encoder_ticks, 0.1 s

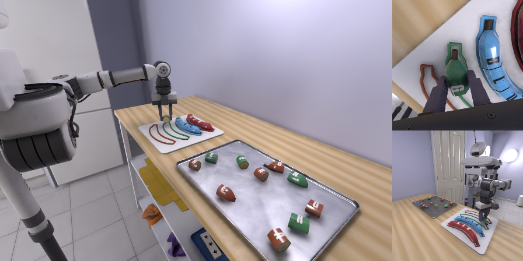R joints -87 95 83 98 84 96 102, 653 318 52, 0 0 -100, 92 -40 0, 33. Torso joints 569. Base. Camera 326 -458 379, 49 76 -43, 84 -55 -2
1063,3126,2993,3159,3008,3144,3207,33,569,0,0,2048

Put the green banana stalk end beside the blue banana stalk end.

1062,3113,3008,3165,3023,3131,3204,32,569,0,0,2048
